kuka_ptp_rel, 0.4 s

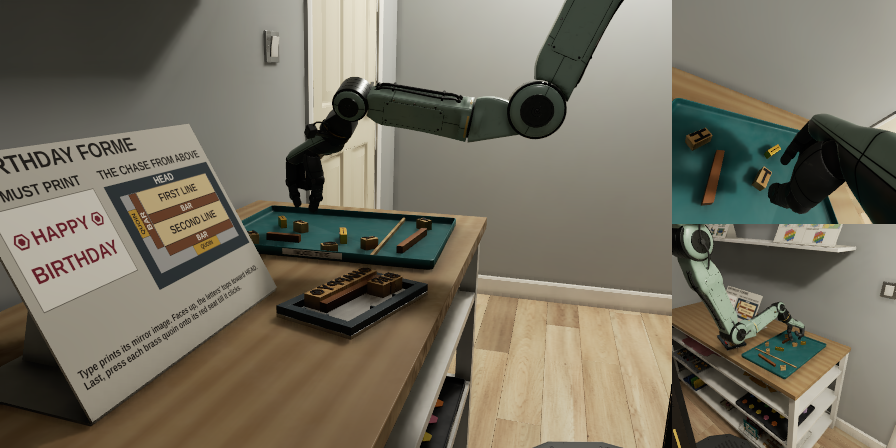R joints -17 15 84 -23 -67 38, 677 119 69, 4 -2 -100, 95 -31 4, 19, tips 20 29 149, 20 83 150, 8 53 90, -13 48 80. Torso joints 725. Base. Camera -53 1205 349, 50 -83 -24, -86 -51 0

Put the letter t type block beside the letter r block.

PTP_REL {A1 -0.35, A2 0.66, A3 -1.79, A4 -0.94, A5 0.39, A6 1.91}
GRIP(21.0)
SET_thumb({thumb_x -0.2, thumb_y -1.9, thumb_z 0.0})
SET_index({index_x 0.3, index_y 1.9, index_z 0.1})
